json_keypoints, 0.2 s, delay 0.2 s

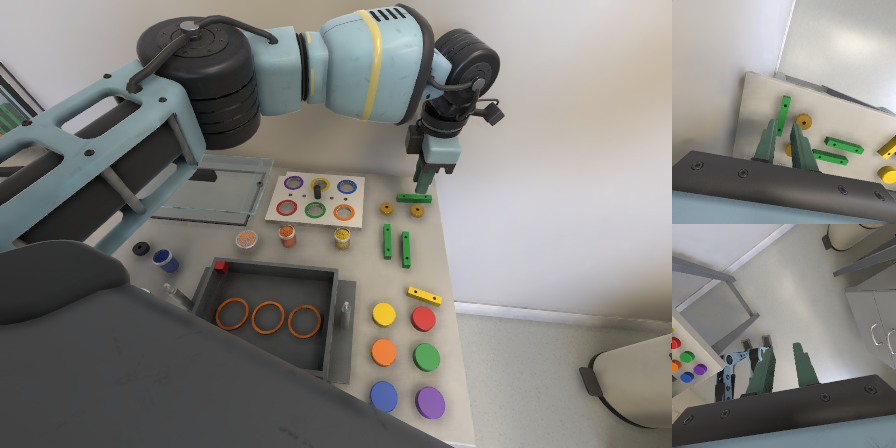R 373 -366 182, 0 0 -100, 0 -100 0, 26. L 620 34 57, 1 0 -100, -93 -36 -1, 20. Base. Camera 209 30 431, 55 24 -80, 40 -91 0
{"right": {"points": [372.1, -366.4, 302.2, 372.5, -343.5, 182.2, 372.5, -389.4, 182.2]}, "left": {"points": [619.6, 34.1, 177.2, 601.9, 27.2, 57.0, 638.7, 41.5, 57.3]}, "base": [0.0, 0.0, 0.000]}

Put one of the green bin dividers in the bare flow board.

{"right": {"points": [372.2, -366.6, 302.1, 372.7, -343.7, 182.1, 372.7, -389.6, 182.2]}, "left": {"points": [621.5, 36.2, 156.6, 603.8, 29.2, 36.5, 640.7, 43.5, 36.7]}, "base": [0.0, 0.1, 0.000]}
